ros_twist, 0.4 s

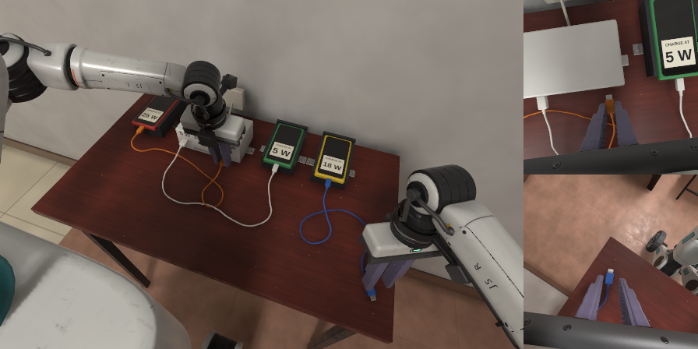R 345 -415 58, -15 -7 -99, -45 89 0, 30. L 520 -3 53, 17 0 -99, 3 -100 1, 16. Base. Camera 111 -233 605, 58 17 -80, 34 -94 4

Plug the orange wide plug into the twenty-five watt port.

right_twist: {linear: {x: 0.001, y: -0.001, z: -0.006}, angular: {x: -0.02, y: -0.01, z: -0.05}}
right_gripper: {position: 0.030}
left_twist: {linear: {x: 0.003, y: -0.001, z: -0.003}, angular: {x: 0.02, y: -0.01, z: -0.02}}
left_gripper: {position: 0.000}
cmd_vel: {linear: {x: 0.000, y: 0.000}, angular: {z: 0.000}}
